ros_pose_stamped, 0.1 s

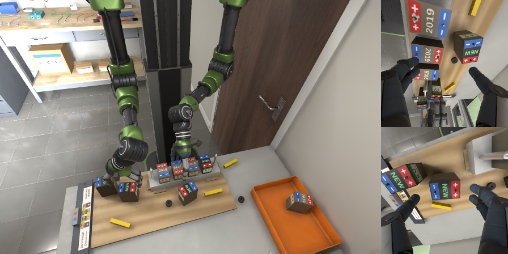R 422 -289 146, 0 0 -100, 20 98 0, 97, tips 0 -58 145, 12 56 146, -12 56 147. L 416 -59 168, 18 -17 -97, 98 12 17, 97, tips 0 58 146, 12 -56 146, -12 -56 146. Base. Camera 852 -163 901, -65 21 -73, 27 96 4
right_pose: {position: {x: 0.4223, y: -0.2887, z: 0.1456}, orientation: {x: 0.102, y: 0.995, z: 0.001, w: 0.001}}
right_gripper: {position: 0.0968}
right_thumb: {thumb_x: 0.0000, thumb_y: -0.0578, thumb_z: 0.1452}
right_index: {index_x: 0.0115, index_y: 0.0561, index_z: 0.1464}
right_middle: {middle_x: -0.0115, middle_y: 0.0563, middle_z: 0.1466}
left_pose: {position: {x: 0.4156, y: -0.0591, z: 0.1676}, orientation: {x: 0.665, y: 0.736, z: -0.002, w: 0.126}}
left_gripper: {position: 0.0967}
left_thumb: {thumb_x: 0.0000, thumb_y: 0.0575, thumb_z: 0.1457}
left_index: {index_x: 0.0115, index_y: -0.0563, index_z: 0.1462}
left_middle: {middle_x: -0.0115, middle_y: -0.0562, middle_z: 0.1464}
base: {forward: 0.0000, left: 0.0000, turn_left: 0.000}

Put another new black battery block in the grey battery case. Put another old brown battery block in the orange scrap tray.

right_pose: {position: {x: 0.4215, y: -0.2885, z: 0.1450}, orientation: {x: 0.104, y: 0.995, z: 0.000, w: 0.000}}
right_gripper: {position: 0.0973}
right_thumb: {thumb_x: 0.0000, thumb_y: -0.0583, thumb_z: 0.1453}
right_index: {index_x: 0.0115, index_y: 0.0565, index_z: 0.1471}
right_middle: {middle_x: -0.0115, middle_y: 0.0566, middle_z: 0.1466}
left_pose: {position: {x: 0.3899, y: -0.1135, z: 0.1614}, orientation: {x: 0.696, y: 0.707, z: -0.013, w: 0.125}}
left_gripper: {position: 0.0970}
left_thumb: {thumb_x: 0.0000, thumb_y: 0.0575, thumb_z: 0.1458}
left_index: {index_x: 0.0115, index_y: -0.0567, index_z: 0.1462}
left_middle: {middle_x: -0.0115, middle_y: -0.0574, middle_z: 0.1463}
base: {forward: 0.0002, left: 0.0000, turn_left: 0.000}
